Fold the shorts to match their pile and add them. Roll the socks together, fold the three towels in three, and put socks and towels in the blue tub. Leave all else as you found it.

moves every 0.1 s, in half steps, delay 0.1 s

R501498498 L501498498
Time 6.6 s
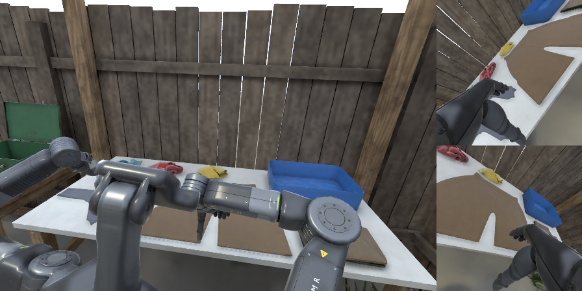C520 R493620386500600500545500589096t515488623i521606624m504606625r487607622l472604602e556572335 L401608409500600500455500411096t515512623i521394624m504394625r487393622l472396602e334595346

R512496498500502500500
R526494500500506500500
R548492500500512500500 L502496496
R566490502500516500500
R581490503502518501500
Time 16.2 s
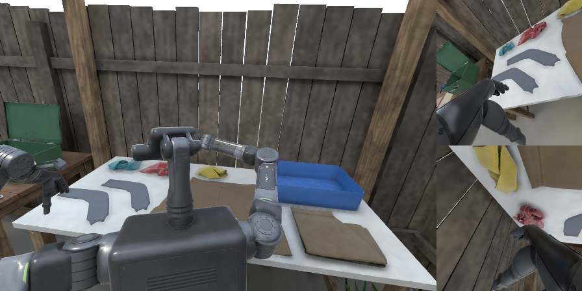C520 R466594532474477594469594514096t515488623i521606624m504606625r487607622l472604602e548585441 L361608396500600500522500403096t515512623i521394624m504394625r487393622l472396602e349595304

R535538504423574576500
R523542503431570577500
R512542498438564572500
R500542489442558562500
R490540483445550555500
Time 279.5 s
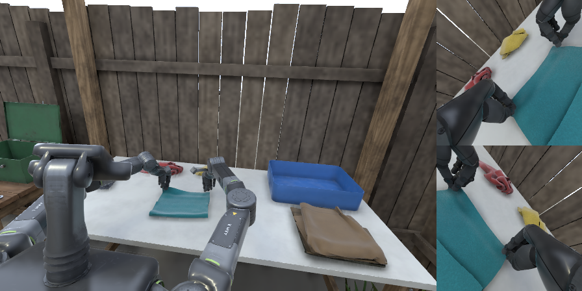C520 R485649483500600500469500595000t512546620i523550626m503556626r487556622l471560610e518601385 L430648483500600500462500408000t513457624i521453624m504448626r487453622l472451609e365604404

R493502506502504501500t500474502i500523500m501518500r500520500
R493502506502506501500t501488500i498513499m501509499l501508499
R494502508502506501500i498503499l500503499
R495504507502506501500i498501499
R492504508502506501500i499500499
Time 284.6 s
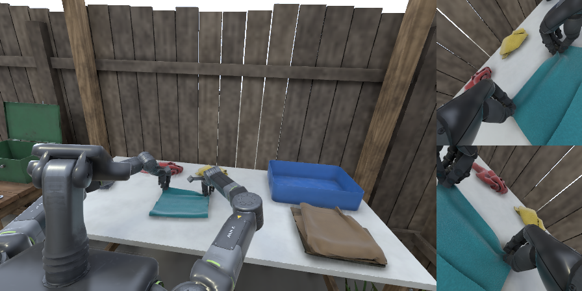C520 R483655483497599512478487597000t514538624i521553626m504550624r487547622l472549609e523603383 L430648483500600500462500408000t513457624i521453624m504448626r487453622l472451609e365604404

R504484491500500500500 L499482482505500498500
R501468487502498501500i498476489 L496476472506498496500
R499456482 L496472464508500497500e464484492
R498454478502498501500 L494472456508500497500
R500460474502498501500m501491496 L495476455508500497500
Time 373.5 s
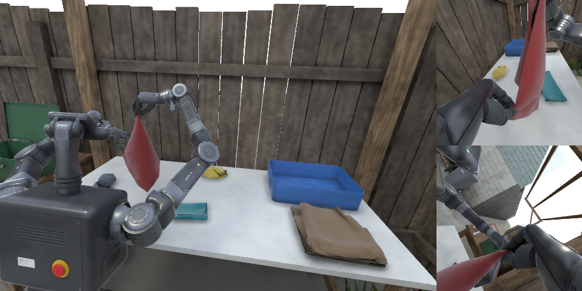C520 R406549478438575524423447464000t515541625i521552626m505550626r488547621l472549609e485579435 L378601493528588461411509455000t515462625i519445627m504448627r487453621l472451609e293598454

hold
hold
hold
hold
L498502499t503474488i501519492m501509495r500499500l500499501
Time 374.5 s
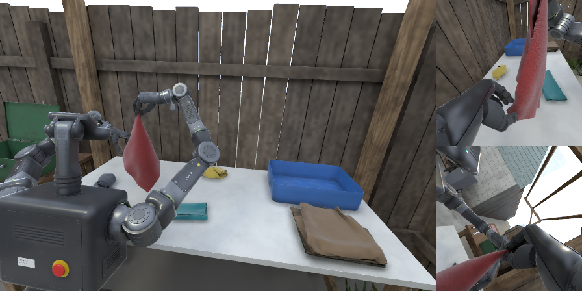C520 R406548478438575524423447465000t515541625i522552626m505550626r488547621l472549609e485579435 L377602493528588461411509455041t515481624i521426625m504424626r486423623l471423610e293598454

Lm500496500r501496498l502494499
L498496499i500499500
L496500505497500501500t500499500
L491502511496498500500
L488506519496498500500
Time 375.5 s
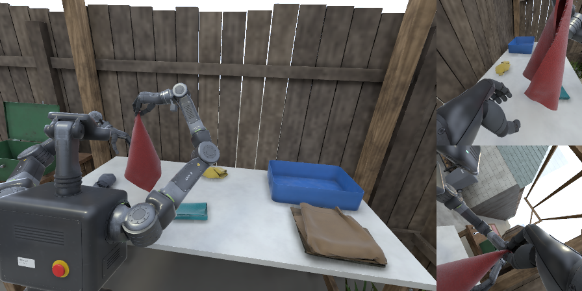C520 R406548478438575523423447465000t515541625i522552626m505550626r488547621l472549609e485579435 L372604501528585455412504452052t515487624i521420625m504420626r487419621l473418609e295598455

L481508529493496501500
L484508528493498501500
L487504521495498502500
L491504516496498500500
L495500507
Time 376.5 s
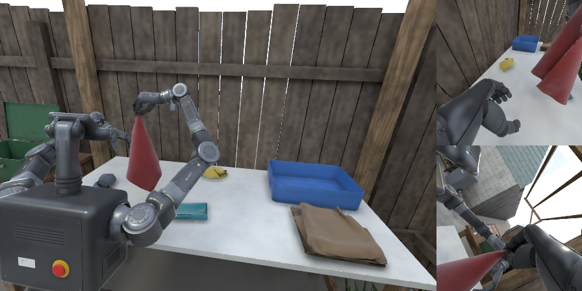C520 R406548478438575523423447465000t515541625i522552626m505550626r488547621l472549609e485579435 L367606509529582450414500449052t515487624i521420625m504420626r487419621l473418609e301598458

L501498498
L503498499
hold
hold
hold
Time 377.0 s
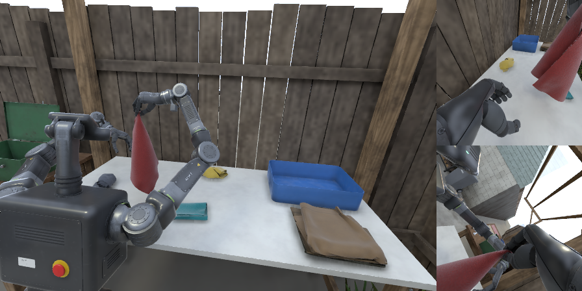C520 R406548478438575523423447465000t515541625i522552626m505550626r488547621l472549609e485579435 L367607509529582450414500449052t515487624i521420625m504420626r487419621l473418609e301598458

hold
hold
hold
hold
hold
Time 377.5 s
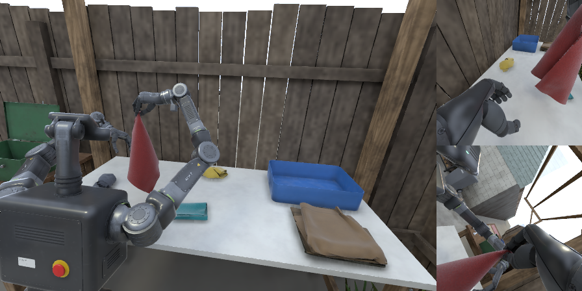C520 R406548478438575523423447465000t515541625i522552626m505550626r488547621l472549609e485579435 L368607509529582450414500449052t515487624i521420625m504420626r487419621l473418609e301598458

hold
hold
hold
hold
hold
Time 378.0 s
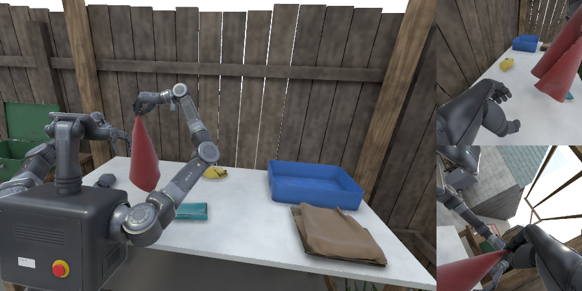C520 R406548478438575523423447465000t515541625i522552626m505550626r488547621l472549609e485579435 L367607509529582450414500449052t515487624i521420625m504420626r487419621l473418609e301598458

hold
hold
hold
hold
hold
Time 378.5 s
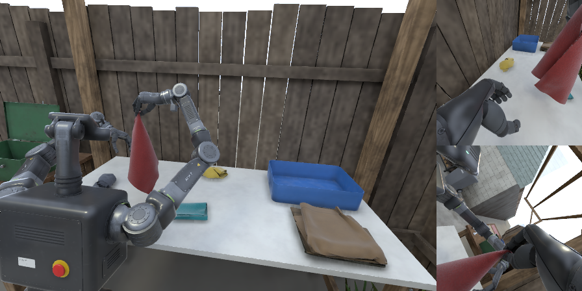C520 R406548478438575523423447465000t515541625i522552626m505550626r488547621l472549609e485579435 L367607509529582450414500449052t515487624i521420625m504420626r487419621l473418609e301598458

hold
hold
hold
hold
hold
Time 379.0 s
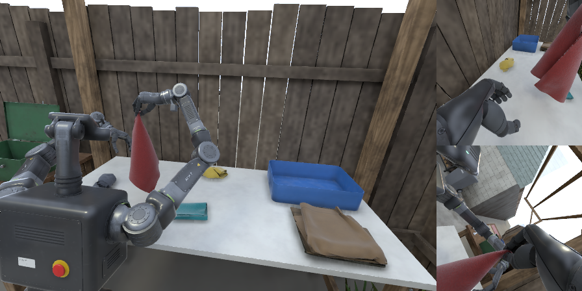C520 R406548478438575523423447465000t515541625i522552626m505550626r488547621l472549609e485579435 L367607509529582450414500449052t515487624i521420625m504420626r487419621l473418609e301598458

hold
hold
hold
hold
hold
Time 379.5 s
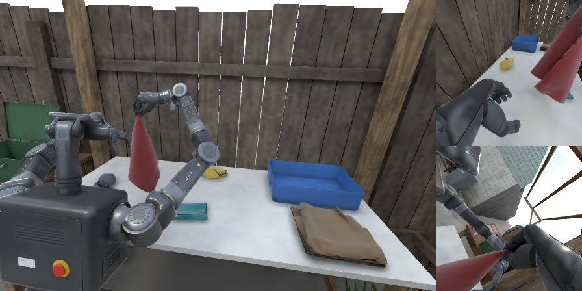C520 R406548478438575523423447465000t515541625i522552626m505550626r488547621l472549609e485579435 L367607509529582450414500449052t515487624i521420625m504420626r487419621l473418609e301598458

hold
hold
hold
hold
hold
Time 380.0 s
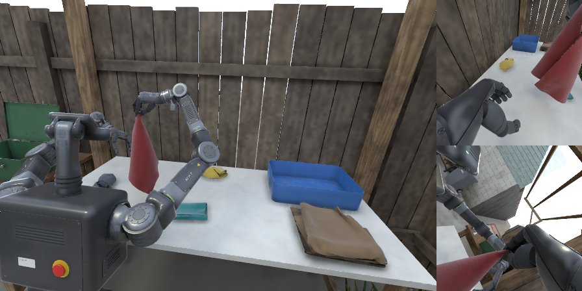C520 R406548478438575523423447465000t515541625i522552626m505550626r488547621l472549609e485579435 L367607509529582450414500449052t515487624i521420625m504420626r487419621l473418609e301598458

hold
hold
hold
hold
hold
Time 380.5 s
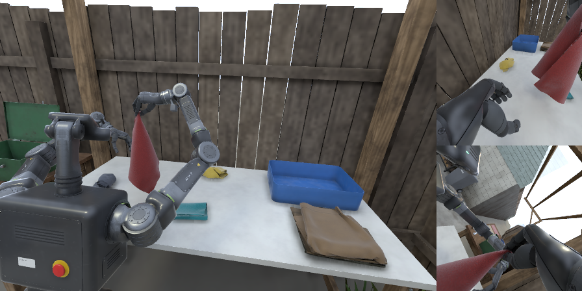C520 R406548478438575523423447465000t515541625i522552626m505550626r488547621l472549609e485579435 L367607509529582450414500449052t515487624i521420625m504420626r487419621l473418609e301598458

hold
hold
hold
hold
hold
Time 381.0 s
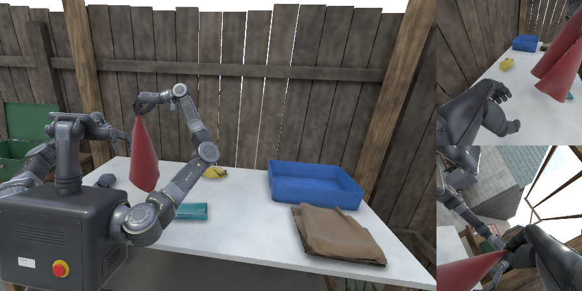C520 R406548478438575523423447465000t515541625i522552626m505550626r488547621l472549609e485579435 L367607509529582450414500449052t515487624i521420625m504420626r487419621l473418609e301598458

hold
hold
hold
hold
hold
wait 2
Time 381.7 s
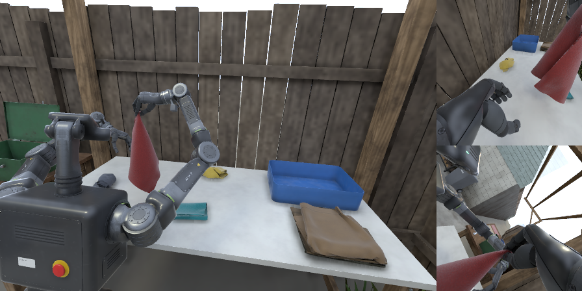C520 R406548478438575523423447465000t515541625i522552626m505550626r488547621l472549609e485579435 L367607509529582450414500449052t515487624i521420625m504420626r487419621l473418609e301598458

hold
hold
hold
hold
hold
hold
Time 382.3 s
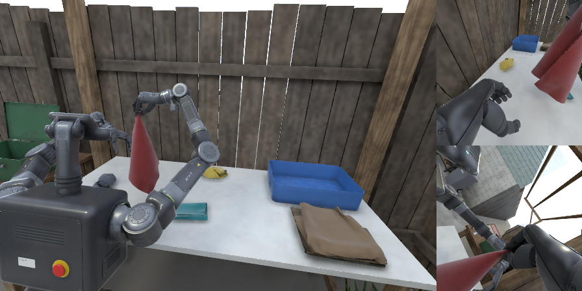C520 R406548478438575523423447465000t515541625i522552626m505550626r488547621l472549609e485579435 L367607509529582450414500449052t515487624i521420625m504420626r487419621l473418609e301598458

hold
hold
hold
hold
hold
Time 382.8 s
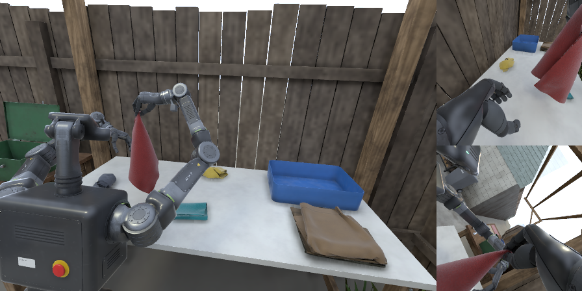C520 R406548478438575523423447465000t515541625i522552626m505550626r488547621l472549609e485579435 L367607509529582450414500449052t515487624i521420625m504420626r487419621l473418609e301598458

hold
hold
hold
hold
hold
L508504497500502500500t500497500i500503500m500503499r500503500l500502500
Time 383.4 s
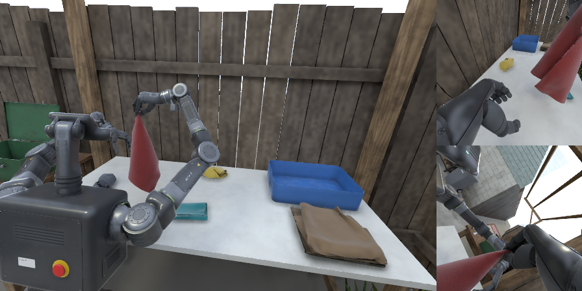C520 R406548478438575523423447465000t515541625i522552626m505550626r488547621l472549609e485579435 L367607509529582450414500449052t515487624i521420625m504420626r487419621l473418609e301598458

L515510495500506500500t500495500i500505500m500506499r500505500l500504500
L526518494500512500500t500495500l500504500
L534522492500514500500t500498500i500501500m500500501r500504500l500504500
L540524488500516500500t500489499i500505500m500502500l500502500
L540522486500518500500t500499500i500501500m501500500
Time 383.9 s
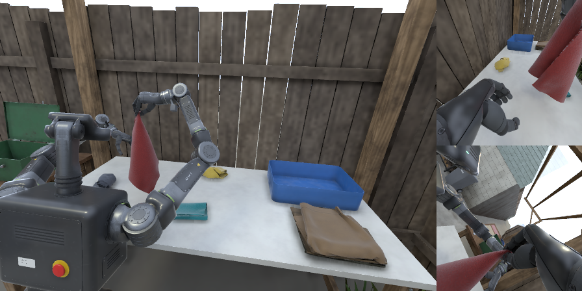C520 R406548478438575523423447465000t515541625i522552626m505550626r488547621l472549609e485579435 L373611508525582448410500456043t515482624i521424625m504424625r487424621l473423609e305599460

L543518485498518499500t500492499i500505500m500504499
L543516485498518499500t500504500i500499500m500500501
L543512485498518499500m500500501e548496514
L544506484498520499500t500505501m500499500
L543502481496520498500
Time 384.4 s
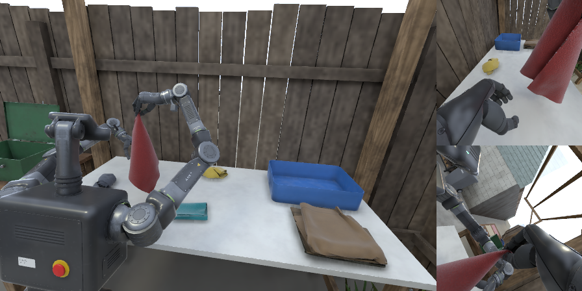C520 R406548478438575523423447465000t515541625i522552626m505550626r488547621l472549609e485579435 L384615505516581443404500473039t515480624i521426625m504426626r487425621l473423609e317600463

L542502478496520500500
L540502478496518500500
L538500477496516498500
L529500477496512498500
L520498482498510499500
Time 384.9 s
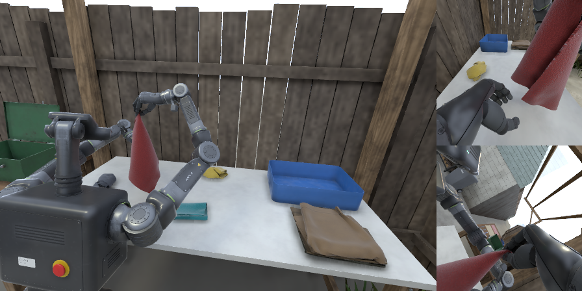C520 R406548478438575523423447465000t515541625i522552626m505550626r488547621l472549609e485579435 L394616500508578438401500488040t515481624i521426625m504426625r487425621l473423609e327601465

L511496489
hold
hold
hold
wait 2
L497498497
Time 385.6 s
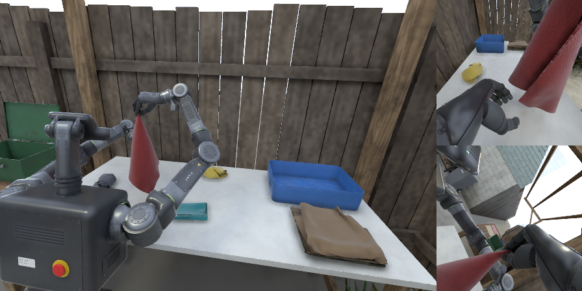C520 R406548478438575523423447465000t515541625i522552626m505550626r488547621l472549609e485579435 L395616499506578438400500490040t515481624i521426625m504426625r487425621l473423609e329600465

hold
hold
hold
L499496491498500499500
L500492485498502499500
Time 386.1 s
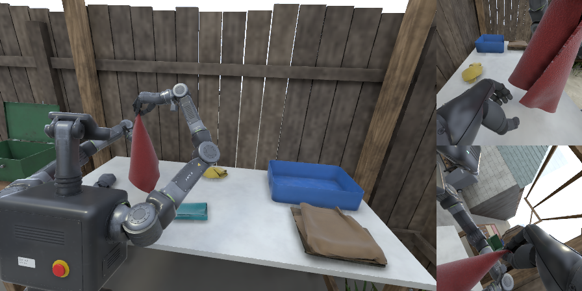C520 R406548478438575523423447465000t515541625i522552626m505550626r488547621l472549609e485579435 L395616498506578437400500490040t515481624i521426625m504426625r487425621l473423609e329601465

L499488476497504501500
L500482470497506501500
L499480465
L499482465496504498500
L499486471496504498500e487498499
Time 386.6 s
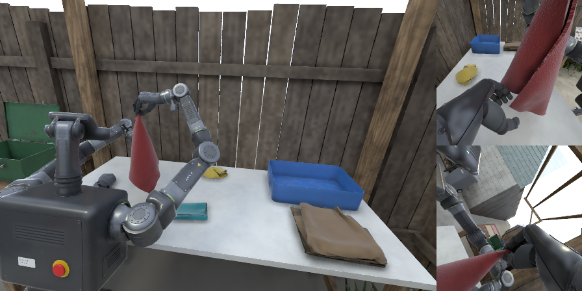C520 R406548478438575523423447465000t515541625i522552626m505550626r488547621l472549609e485579435 L395613492504577436400500493040t515481624i521426625m504426625r487425621l473423609e326601465

L500488480
L500492489
hold
hold
L499498497
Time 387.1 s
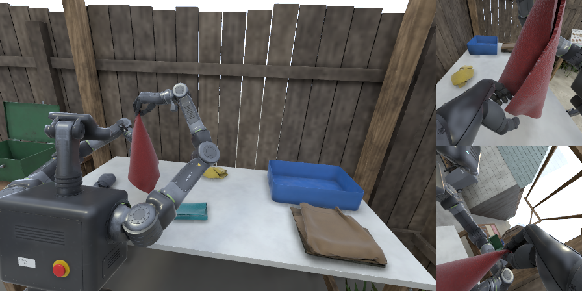C520 R406548478438575523423447465000t515541625i522552626m505550626r488547621l472549609e485579435 L395611489503576435400500495040t515481624i521426625m504426625r487425621l473423609e323601465

hold
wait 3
Lt500495500i500504500m500504500r500504500l500504500
Lt500494500
Li500504500m500504500r500504500l500504500
Lt500495500i500504500m500504500r500504500l500505500
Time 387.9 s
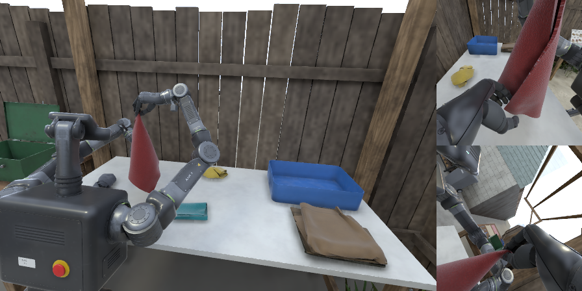C520 R406548478438575523423447465000t515541625i522552626m505550626r488547621l472549609e485579435 L395611489503576435400500495034t515477625i521428625m504429625r487428621l472426609e323601465

Lt500496500i500504500m500504500r500504500
Lt500496500i500504500m500504500r500504500l500505500
Lt500496500i500504500m500504500r500504500l500505500
Lt500495500i500504500m500504500r500504500l500505500
Li500504500m500504500r500504500l500506500
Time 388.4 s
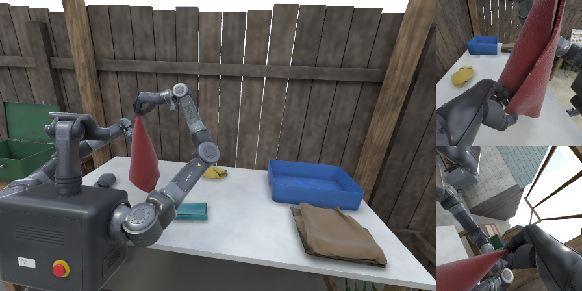C520 R406548478438575523423447465000t515541625i522552626m505550626r488547621l472549609e485579435 L395611489503576435400500495021t515471625i521435625m504435625r487435621l472434609e323601465

Lt500495500i500504500m500505500r500504500l500506500
Lt499495500i500504500m500505500r500504500l500506500
Lt499495500i500504500m500505500r500504500l500506500
Lt500495500i500504500m500505500r500504500l500506500
Lt500495500i500504500m500505500r500504500l500506500
